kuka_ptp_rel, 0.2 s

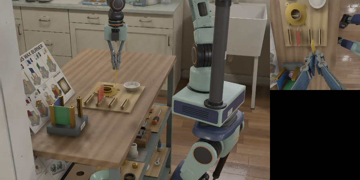R joints 49 28 89 115 -31 66 109, 391 150 225, 3 1 -100, -84 -54 -3, 3. Torso joints 400. Base. Camera -626 1504 882, 51 -75 -42, -83 -56 -1

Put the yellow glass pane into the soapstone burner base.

PTP_REL {A1 -10.77, A2 5.27, A3 -3.43, A4 -6.52, A5 -4.25, A6 4.50, A7 -8.10}
GRIP(0.0)
SET_torso({t1 -1.4})
